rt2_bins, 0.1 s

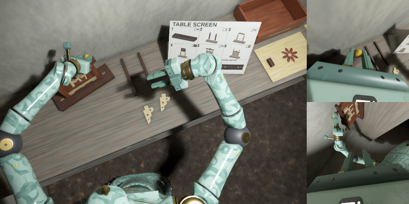R 546 -155 388, -4 91 -40, -58 -35 -74, 30. L 732 118 271, 65 -25 -71, -35 -94 0, 24. Base. Camera 243 -131 1212, 26 -2 -96, -10 -99 0

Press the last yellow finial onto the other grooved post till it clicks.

0 128 128 128 128 128 128 186 128 128 128 128 128 128 255 128 128 128
